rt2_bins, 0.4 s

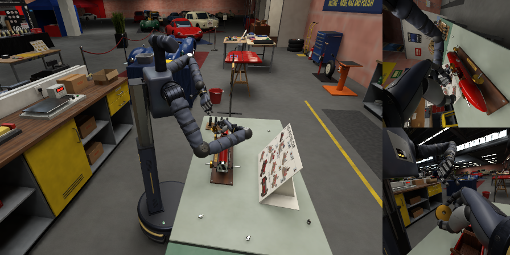R 344 -191 179, -68 51 -53, 24 84 49, 26, tips 15 18 124, 15 72 125, 6 45 63, -10 43 56, -22 42 51. L 362 -62 238, 44 -46 -77, 59 79 -13, 36, tips 15 -11 124, 15 -82 126, 6 -44 74, -10 -40 66, -22 -39 59. Base. Camera -188 -1312 892, 27 83 -49, 95 -32 -3

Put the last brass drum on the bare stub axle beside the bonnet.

0 137 139 128 131 130 137 226 128 127 128 127 130 128 128 128 128 128 128 128 128 128 128 110 88 116 111 112 63 159 128 128 128 128 128 128 128 128 128 128 128 128 128 128 128 128 128 128
